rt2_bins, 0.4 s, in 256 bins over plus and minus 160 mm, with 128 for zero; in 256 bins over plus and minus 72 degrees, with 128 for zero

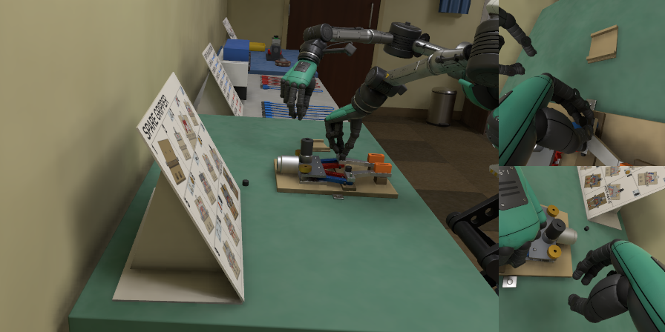R 600 -149 129, 0 -2 -100, 49 87 -1, 20, tips 15 29 124, 23 64 125, 6 65 125, -10 40 66, -22 39 60. L 492 -78 57, 0 0 -100, -64 77 0, 5, tips 14 -35 124, 24 -54 125, 6 -55 124, -10 -43 56, -22 -42 51. Base. Camera 745 1142 446, -1 -94 -35, -100 -1 5

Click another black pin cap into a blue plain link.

0 128 128 128 128 128 128 201 128 128 128 128 128 128 128 128 128 128 128 128 128 128 128 129 128 134 128 128 128 255 128 128 128 128 128 128 128 128 128 128 128 128 128 128 128 128 128 128
